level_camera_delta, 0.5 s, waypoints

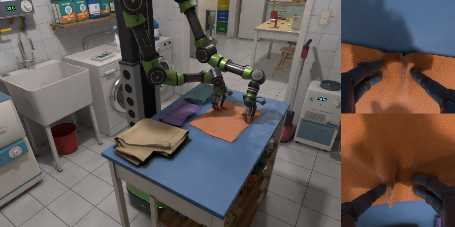R 281 761 1368, -1 100 -1, -66 -2 -75, 44, tips 0 -28 143, 12 33 145, -12 33 145. L 426 761 1231, 2 100 1, -64 2 -77, 47, tips 0 31 143, 12 -34 146, -12 -33 146. Base. Camera 1638, -2 51 86, 100 3 0

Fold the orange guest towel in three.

R494505494500500501478t500507501i500490500m500490501 L495504496501500500476t500492500i500511499m500510500 B500500500
